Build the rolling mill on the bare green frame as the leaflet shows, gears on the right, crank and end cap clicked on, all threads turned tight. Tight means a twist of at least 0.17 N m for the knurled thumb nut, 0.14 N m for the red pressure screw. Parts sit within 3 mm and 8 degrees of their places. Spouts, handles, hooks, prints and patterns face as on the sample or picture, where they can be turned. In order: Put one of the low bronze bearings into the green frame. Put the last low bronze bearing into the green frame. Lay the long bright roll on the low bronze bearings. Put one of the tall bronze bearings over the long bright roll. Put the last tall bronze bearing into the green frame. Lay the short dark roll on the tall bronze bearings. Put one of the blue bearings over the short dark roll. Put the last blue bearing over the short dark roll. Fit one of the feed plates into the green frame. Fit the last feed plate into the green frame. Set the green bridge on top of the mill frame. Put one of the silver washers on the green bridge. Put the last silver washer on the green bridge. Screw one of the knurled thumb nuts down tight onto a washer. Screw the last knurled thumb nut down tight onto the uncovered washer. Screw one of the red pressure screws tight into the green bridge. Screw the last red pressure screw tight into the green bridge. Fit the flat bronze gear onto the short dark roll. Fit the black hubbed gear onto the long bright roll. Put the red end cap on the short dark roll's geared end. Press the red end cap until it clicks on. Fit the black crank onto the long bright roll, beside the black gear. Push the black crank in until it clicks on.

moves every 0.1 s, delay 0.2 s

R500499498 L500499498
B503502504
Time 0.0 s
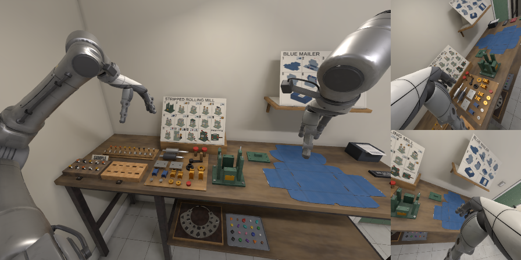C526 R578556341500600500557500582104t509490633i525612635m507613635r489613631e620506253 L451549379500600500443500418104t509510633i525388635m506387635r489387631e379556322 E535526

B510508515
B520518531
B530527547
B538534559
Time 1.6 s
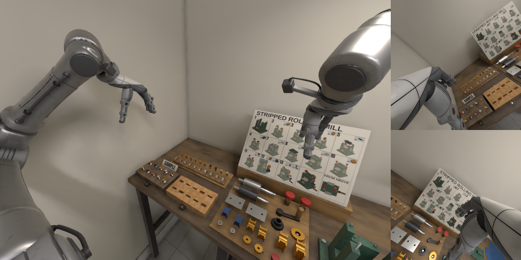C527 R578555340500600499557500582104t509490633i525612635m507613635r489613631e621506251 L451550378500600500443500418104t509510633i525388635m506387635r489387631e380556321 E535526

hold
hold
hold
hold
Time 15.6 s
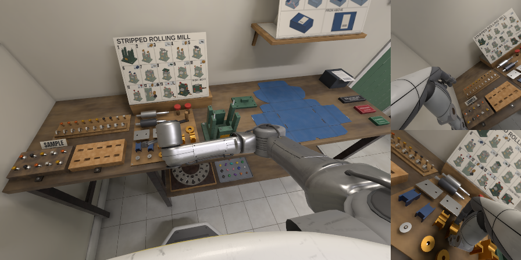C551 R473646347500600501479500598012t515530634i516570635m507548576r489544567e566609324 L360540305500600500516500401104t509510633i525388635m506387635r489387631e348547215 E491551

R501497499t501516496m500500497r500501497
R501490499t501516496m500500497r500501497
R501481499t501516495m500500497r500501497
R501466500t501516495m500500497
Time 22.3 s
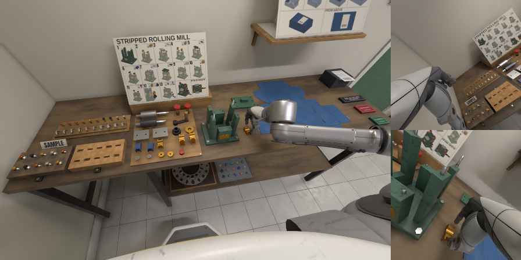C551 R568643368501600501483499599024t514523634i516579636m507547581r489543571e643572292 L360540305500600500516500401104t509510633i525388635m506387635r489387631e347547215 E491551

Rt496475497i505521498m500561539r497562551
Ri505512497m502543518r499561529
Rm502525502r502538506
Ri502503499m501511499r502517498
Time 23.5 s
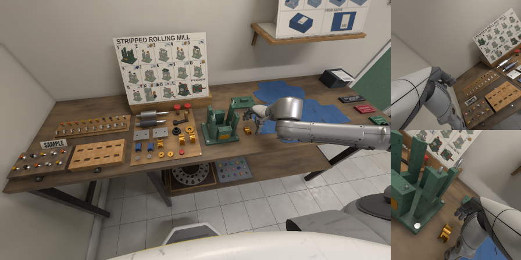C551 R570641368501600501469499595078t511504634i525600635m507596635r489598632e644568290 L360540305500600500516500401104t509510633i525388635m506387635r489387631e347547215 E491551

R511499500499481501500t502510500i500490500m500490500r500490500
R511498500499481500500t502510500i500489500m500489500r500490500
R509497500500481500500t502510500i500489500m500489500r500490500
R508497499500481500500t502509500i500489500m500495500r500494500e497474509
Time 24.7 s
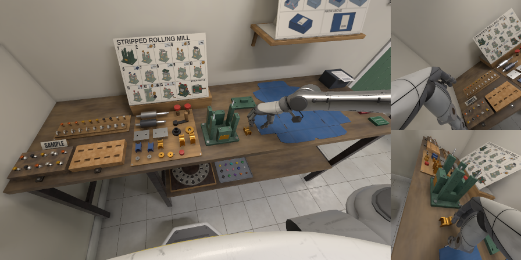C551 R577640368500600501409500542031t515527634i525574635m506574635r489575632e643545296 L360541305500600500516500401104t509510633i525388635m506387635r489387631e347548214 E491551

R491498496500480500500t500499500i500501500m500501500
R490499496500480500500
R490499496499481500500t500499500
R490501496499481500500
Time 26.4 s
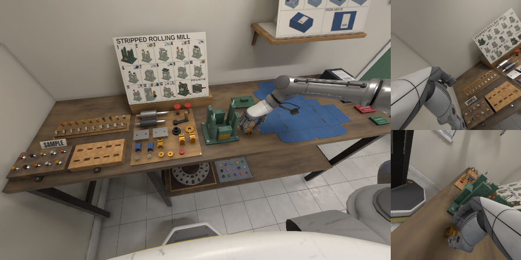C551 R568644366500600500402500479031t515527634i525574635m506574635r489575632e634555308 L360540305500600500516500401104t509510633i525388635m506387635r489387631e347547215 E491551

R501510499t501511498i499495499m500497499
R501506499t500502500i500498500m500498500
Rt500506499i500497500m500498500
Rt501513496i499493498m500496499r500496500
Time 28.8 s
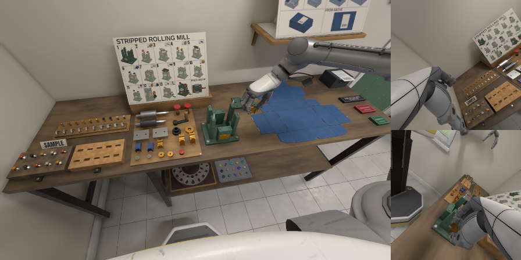C551 R561610366500600500402500479018t516535633i524569635m506569635r489569632e635541307 L360540305500600500516500401104t509510633i525388635m506387635r489387631e347547215 E491551

R479506500t500523491
R493509499t500523491
R500506499t500523491
R501501499t500523491
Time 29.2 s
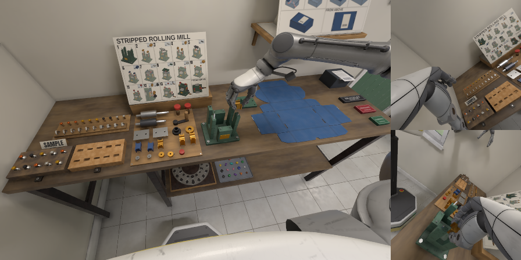C551 R546607367500600500402500482018t516535633i524569635m506569635r489569632e630540313 L360540305500600500516500401104t509510633i525388635m506387635r489387631e348547214 E491551

Rt500523491r500495498
Rt500523491
R501500499t500523491
R502502499500498501500t500523491r500496499
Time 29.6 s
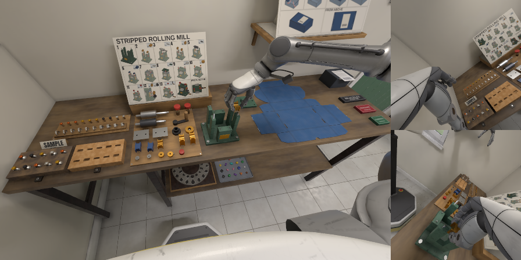C551 R546609367500600500402500482018t516535633i524569635m506569635r489569632e630541314 L360540305500600500516500401104t509510633i525388635m506387635r489387631e347547214 E491551

R502505499500497501500t500523491
R501507499t499523491
R501507500t499523491
R501508500t499523491
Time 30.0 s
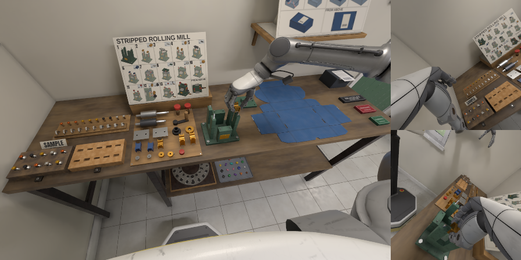C551 R546610367499600500402499480018t516535633i524569635m506569635r488568632e630542314 L360540305500600500516500401104t509510633i525388635m506387635r489387631e347547214 E491551

R501508499t499523491
R500509499t499523491
R500509499t499523491
R501510499t499523491
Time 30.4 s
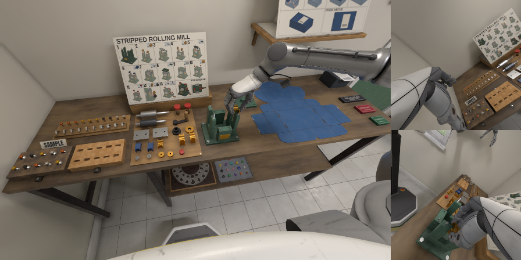C551 R546614367499600500402499480018t516535633i524569635m506569635r488569632e630544314 L360540305500600500516500401104t509510633i525388635m506387635r489387631e347547215 E491551

R501509499t499523491
R501509499t499523491
R501509499t499523491
R501509499t498523491
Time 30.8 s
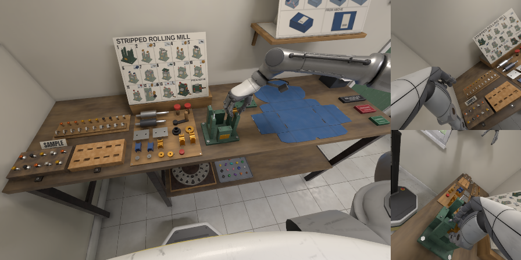C551 R546618367499600500402499480018t516535633i524569635m506569635r488568632e629546315 L360540305500600500516500401104t509510633i525388635m506387635r489387631e347547214 E491551

R500509499t498523491
R500509499t498523491e498504503
R501509499t498523491e498502503
R501509499t498523491
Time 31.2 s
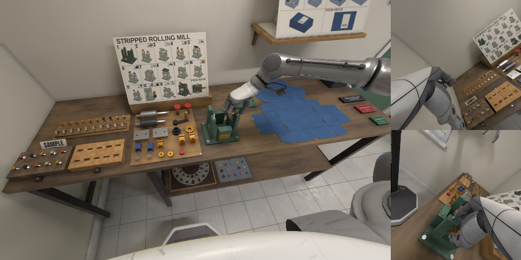C551 R546622367499600500402499480018t516535633i524569635m506569635r488568632e629549315 L360540305500600500516500401104t509510633i525388635m506387635r489387631e347547214 E491551

R500509499t498523491
R500509499t498523491
R501509499t498523491
R501509499t498523491
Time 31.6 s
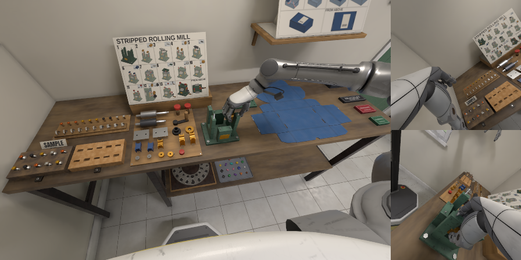C551 R546626367499600500402499480018t516535633i524569635m506569635r488568632e628550316 L360540305500600500516500401104t509510633i525388635m506387635r489387631e347547214 E491551

R501508499t497523491
R501507499t497523491
R500505499t497523491i500486495
Rt497523491
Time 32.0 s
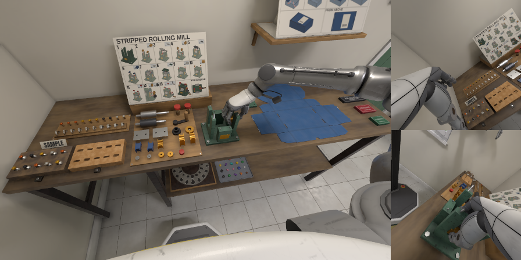C551 R546630367499600500402499480018t516535633i524569635m506569635r488568632e628552316 L360540305500600500516500401104t509510633i525388635m506387635r489387631e347547214 E491551

R501500499t497523491
R501499499t497523491i498487496
Rt497523491
Rt498512496i499494498m500497499r500498499
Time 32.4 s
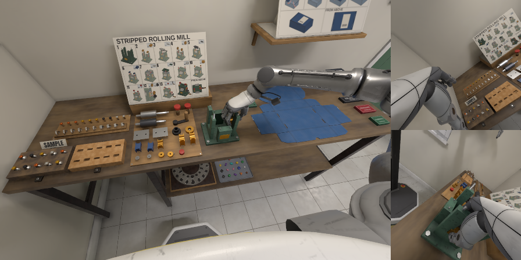C551 R546632367499600500402499480018t516535633i526569635m506569635r488569632e628553316 L360540305500600500516500401104t509510633i525388635m506387635r489387631e347547214 E491551

Rt500499500i501500500m500499500r500501500
Rm500501500
Ri500501500
Rt500500499m500501500r500501500
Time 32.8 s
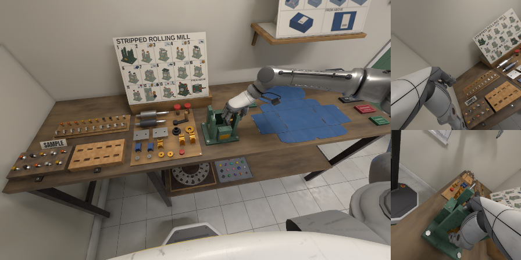C551 R546632367499600500402499480019t516534633i525570635m506569635r488569632e628553316 L360540305500600500516500401104t509510633i525388635m506387635r489387631e347547214 E491551

Rt500499500i500501500m500501500r500502500
Rt500498500i500502500m500502500r500503500
Rr500502500
R501495499t500498500r500502500
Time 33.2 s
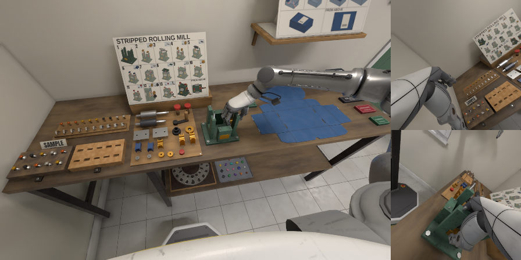C551 R546632367499600500402499480022t516532633i525571635m506571635r488571632e628553316 L360540305500600500516500401104t509510633i525388635m506387635r489387631e347547214 E491551

R501486499t500498501m500501500
R500476499t500498501
R500468499
R501464499t500499500i499500500e501481499
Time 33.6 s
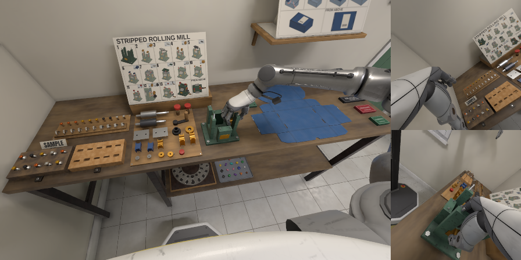C551 R546630367499600500402499480026t515530634i525573635m506573635r488573632e628552316 L360540305500600500516500401104t509510633i525388635m506387635r489387631e347547214 E491551

R501463499
R501467499
R501473499
R501482499
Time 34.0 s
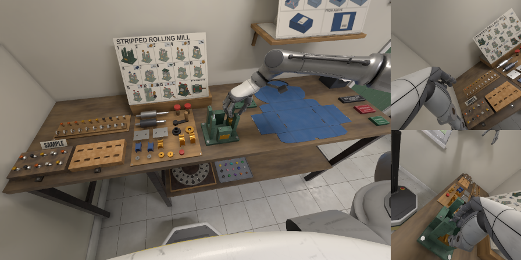C551 R546617367499600500402499480028t515529634i525573635m506573635r488574632e629545314 L360541305500600500516500401104t509510633i525388635m506387635r489387631e347547214 E491551

R500491500
hold
hold
hold
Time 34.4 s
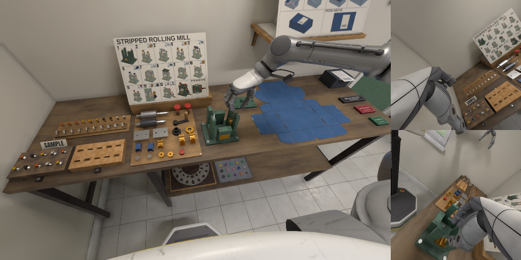C551 R546609367499600500402499480028t515528634i525573635m506573635r488574632e630542314 L360541305500600500516500401104t509510633i525388635m506387635r489387631e347547214 E491551

hold
hold
R502500498
hold
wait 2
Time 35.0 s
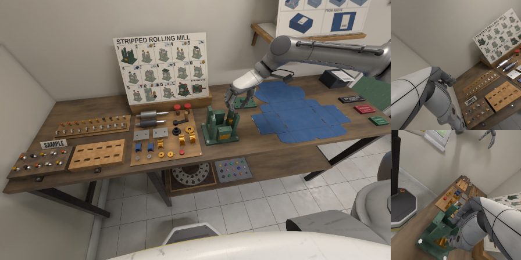C551 R546609366499600500402499480028t515528634i525573635m506573635r488574632e630542314 L360541305500600500516500401104t509510633i525388635m506387635r489387631e347547214 E491551

Rt500499500i500502501
Rt498491502i499512503m499491494r500495497
Rt496478502i496525502m499479476r500479484
Rt495468500i495532499m500478460r500469461
Rt496472497i494525496m502488459r500478451
Ri495513497m501494475r500494463
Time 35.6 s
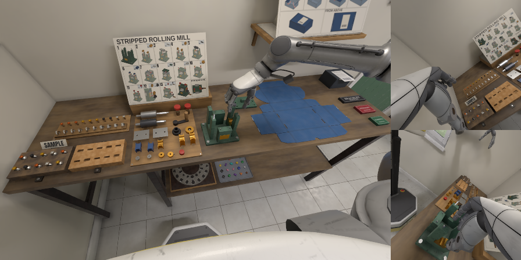C551 R546609366499600500402499480045t512513636i522593638m505556618r488557620e630542314 L360541305500600500516500401104t509510633i525388635m506387635r489387631e347547214 E491551

Rm500499488r501500483
Rm500499494r501500494
Rr501500496
Rt500502501i500498501
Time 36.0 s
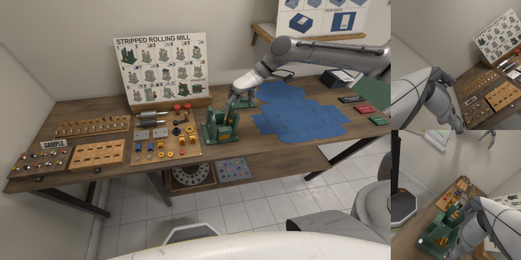C551 R546609366499600500402499480072t509491633i516611634m506547583r489543575e630542314 L360541305500600500516500401104t509510633i525388635m506387635r489387631e347547214 E491551

R500494499t501505500i500492501
R500485499t501508501i500489501
R498471499500501500500t502509500i500489500
R495458497500503501500i500490500
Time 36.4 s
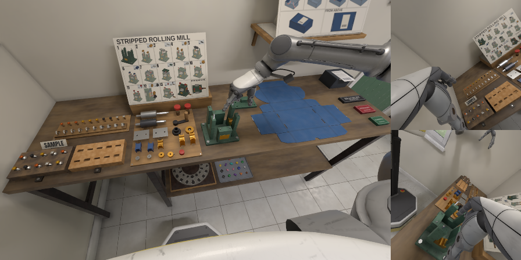C551 R546608366499600500402499480067t509493634i516605636m507547580r489543572e630542313 L360541305500600500516500401104t509510633i525388635m506387635r489387631e347547214 E491551

R486454495500508501500t501505499i500490500e498477498
R477459493501513501500t501506500i500490500e498479498
R469472491501517501500t502509500i500490500e496485501
R466489490501519501500t502510500i500489500e496493503
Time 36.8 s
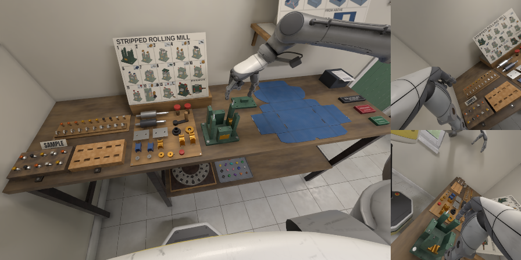C551 R542592366499600500401499487050t511503634i516592636m507547580r489543572e630535312 L360540305500600500516500401104t509510633i525388635m506387635r489387631e347547214 E491551

R465504490501520502500t502511500i500489500e494497506
R465515490501520502500t502511500i500495500e491502510
R464521490501520503500t502509500i500496500
R464525489502520503500t501508500
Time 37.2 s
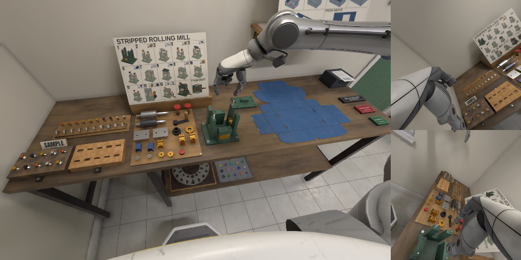C551 R528588362498600502401498514031t513515634i516578636m507547580r489543571e629531313 L360540305500600500516500401104t509510633i525388635m506387635r489387631e347547215 E491551

R464528488502520502500t499500500i500494499
R464529488502520502500t500509498i501486497m500500497r500501497
R463529490502520503500t500501500i499500500m500501500r500501500
R463530490502520503500t500501500i500502500m500500501r500500501
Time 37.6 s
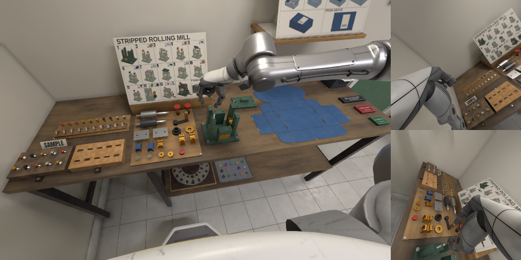C551 R513598359497600504409496541021t514523634i517574635m507547580r489543571e623537320 L360540305500600500516500401104t509510633i525388635m506387635r489387631e347547215 E491551

R464530490502520502500t499499501i499507501
R464530489502520502500
R464530489502520502500
R464530489502520502500
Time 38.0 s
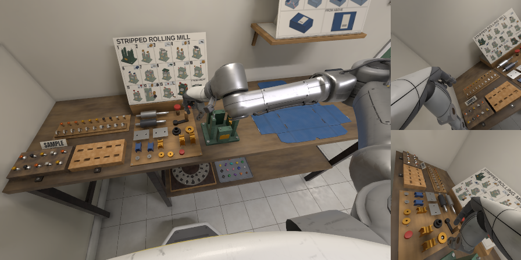C551 R498610355496600507424492565019t514525634i516574635m507547580r489544571e611556330 L360540305500600500516500401104t509510633i525388635m506387635r489387631e348547214 E491551

R464530490502521501500
R464529489502521501500e442541508
R465530489501520501500e441537503
R464530489502520501500e441537498
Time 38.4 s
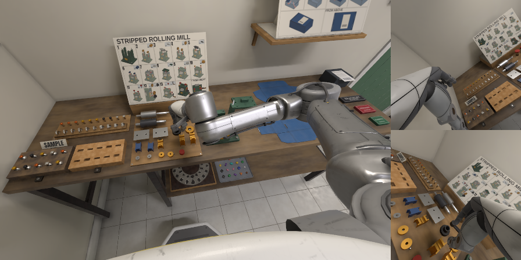C551 R483622351495599510446489583019t514526634i516575635m507547580r489544572e591576336 L360540305500600500516500401104t509510633i525388635m506387635r489387631e348547214 E491551

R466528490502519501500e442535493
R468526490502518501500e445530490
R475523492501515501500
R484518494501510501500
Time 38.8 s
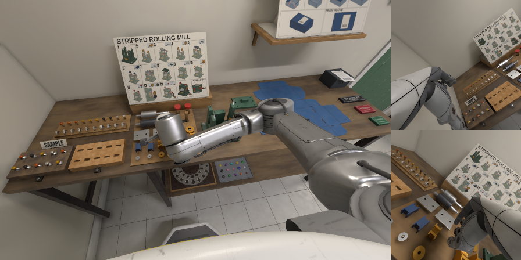C551 R469633348497599513471487595019t514526634i516575635m507547580r489544572e568590335 L360540305500600500516500401104t509510633i525388635m506387635r489387631e348547214 E491551

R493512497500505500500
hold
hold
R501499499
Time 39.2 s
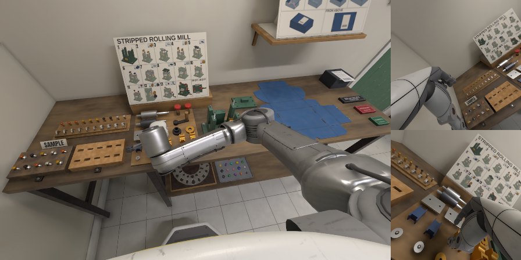C551 R463640346498599513483487598019t514526634i516575635m507547580r489544572e556598332 L360540305500600500516500401104t509510633i525388635m506387635r489387631e348547215 E491551

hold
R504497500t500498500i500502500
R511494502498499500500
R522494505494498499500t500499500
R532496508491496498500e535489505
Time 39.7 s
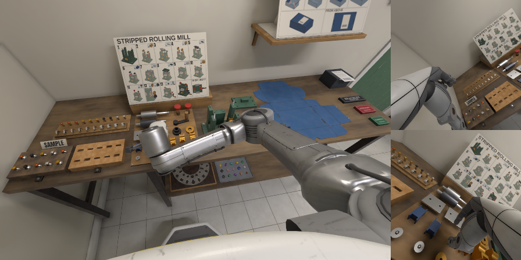C551 R463640346498599513483487598020t514525634i516576635m507547580r489544572e556598332 L360540305500600500516500401104t509510633i525388635m506387635r489387631e348547215 E491551

R532500508491496499500e534489504
R524503506494497499500
R513504502497499499500
hold
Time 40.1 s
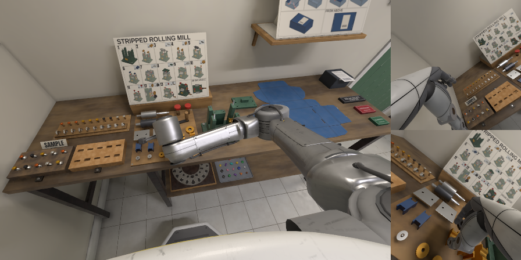C551 R473639348499600503478497598021t514524634i516577635m507547580r489544572e568595333 L360540305500600500516500401104t509510633i525388635m506387635r489387631e348547215 E491551

R501500499499500500500
hold
hold
R502502500
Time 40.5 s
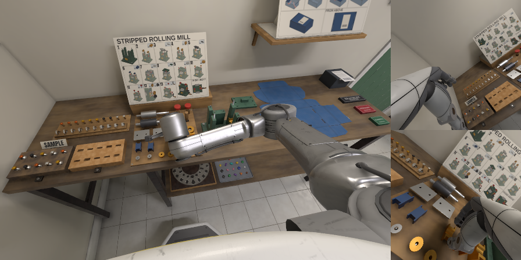C551 R476640349500600500477500597021t514524634i516577635m507547580r489544572e571594333 L360540305500600500516500401104t509510633i525388635m506387635r489387631e348547215 E491551

R502507500500499500500
R501510499500498500500
R501511499
R501510499
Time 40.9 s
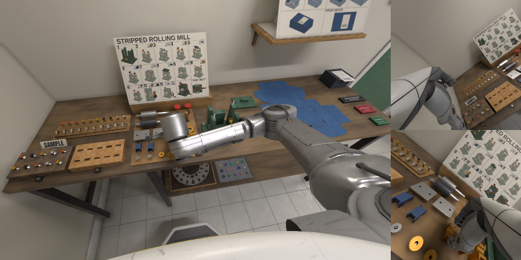C551 R476641349500600500477500597021t514524634i516577635m507547580r489544572e571595333 L360540305500600500516500401104t509510633i525388635m506387635r489387631e348547215 E491551

R501508500
R501505499
hold
hold
